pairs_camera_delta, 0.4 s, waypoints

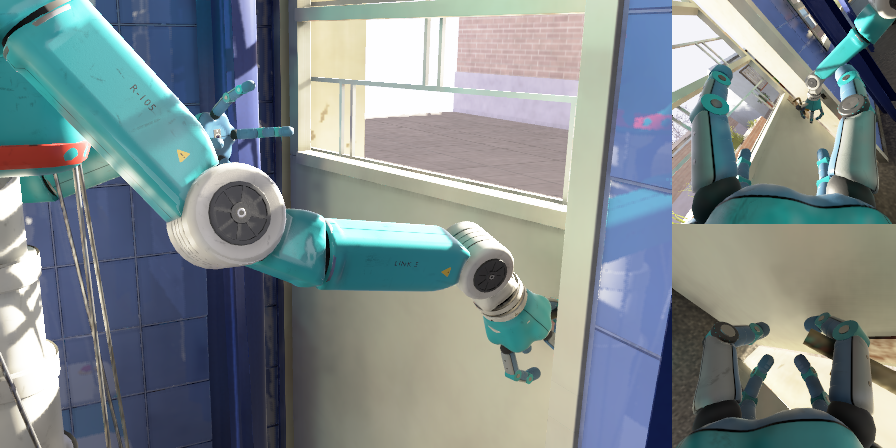R 270 169 905, 55 60 58, 60 20 -77, 42, tips 0 -30 122, 37 0 122, 0 26 121, -26 0 121. L -120 -127 1019, 79 7 -61, -60 22 -77, 126, tips 0 73 123, 73 0 123, 0 -73 123, -73 0 123. Camera 1095, 0 -97 -25

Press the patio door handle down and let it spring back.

R: position x=-10 y=-41 z=-1 rotation rx=+0.8 ry=-0.3 rz=+0.6 grip=-19 thumb thumb_x=+0 thumb_y=+0 thumb_z=+1 index index_x=-4 index_y=+0 index_z=+2 middle middle_x=+0 middle_y=+4 middle_z=+2 ring ring_x=-4 ring_y=+0 ring_z=+2 | L: position x=+0 y=+0 z=+0
